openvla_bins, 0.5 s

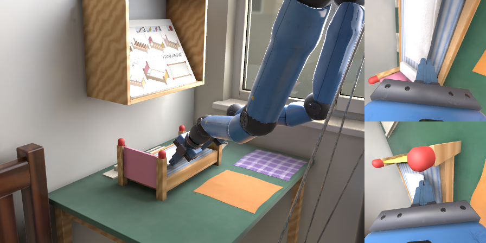R 88 106 1582, -54 61 58, 61 76 -24, 2. L -31 151 1424, -53 61 59, 61 76 -24, 2. Base. Camera 1399, 2 -96 -29

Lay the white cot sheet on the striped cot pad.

128 128 128 128 128 128 47 128 128 128 128 128 128 46 128 128 128
